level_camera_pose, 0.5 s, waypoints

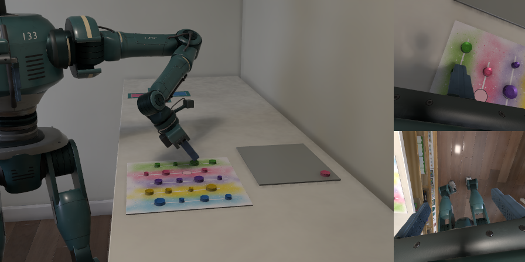R -446 229 880, 0 100 0, -90 0 -44, 110. L -10 480 1166, 56 81 15, 26 0 -97, 0. Base. Camera 510, 0 33 95, 100 0 0
R388557470500600500410500456110 L498620542556581515526500403000 B500500500

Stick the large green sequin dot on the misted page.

L498622541556581514525500403000
